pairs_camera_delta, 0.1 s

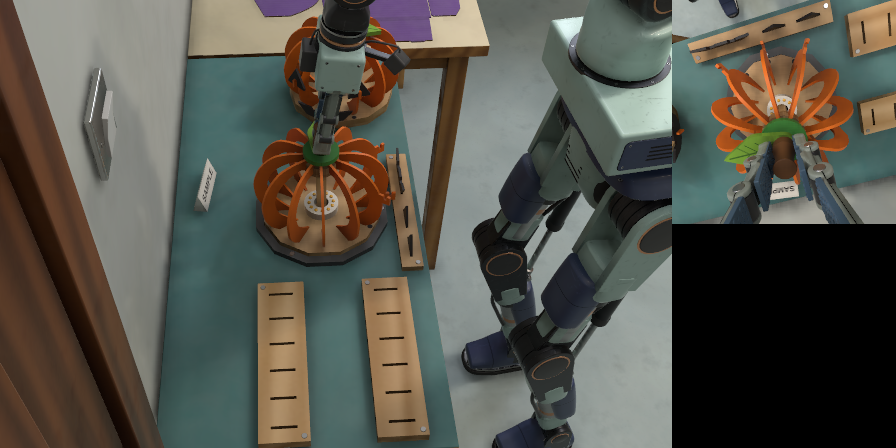R -20 -135 1246, -15 63 76, 5 77 -64, 23. Base. Camera 1848, 1 -65 -76

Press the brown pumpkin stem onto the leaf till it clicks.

position x=+1 y=-1 z=-1 rotation rx=+0.1 ry=+0.1 rz=-0.2 grip=-17
